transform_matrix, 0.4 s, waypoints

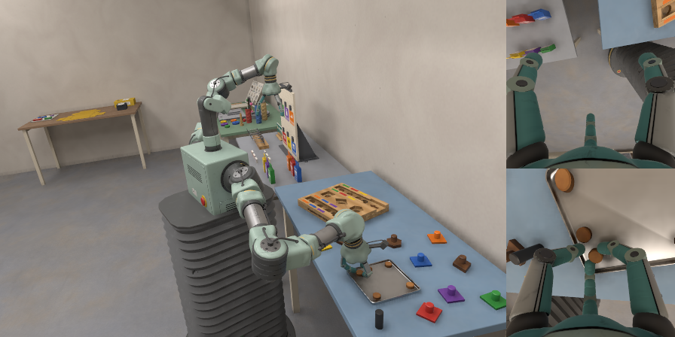R 275 -521 844, 33 13 -94, -87 -35 -35, 23, tips 0 -18 145, 18 9 146, -18 9 146. L 502 316 1216, 0 0 -100, 0 -100 0, 142, tips 0 82 147, 71 -41 147, -71 -41 147. Base. Camera -462 -1268 1648, 42 83 -37, 86 -49 -11
right matrix: 0.369 -0.869 0.329 0.275 -0.929 -0.345 0.131 -0.521 0.000 -0.354 -0.935 0.844; gripper: 0.023; thumb: 0.000 -0.018 0.145; index: 0.018 0.009 0.146; middle: -0.018 0.009 0.146
left matrix: 1.000 0.000 -0.002 0.502 0.000 -1.000 0.000 0.316 -0.002 0.000 -1.000 1.216; gripper: 0.142; thumb: 0.000 0.082 0.147; index: 0.071 -0.041 0.147; middle: -0.071 -0.041 0.147
base: 0.000 0.000 0.000

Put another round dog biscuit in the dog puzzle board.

right matrix: 0.361 -0.872 0.329 0.276 -0.933 -0.337 0.129 -0.520 -0.001 -0.354 -0.935 0.866; gripper: 0.009; index: 0.014 0.009 0.144; middle: -0.014 0.008 0.144
left matrix: 1.000 0.000 -0.002 0.502 0.000 -1.000 -0.001 0.316 -0.002 0.001 -1.000 1.216
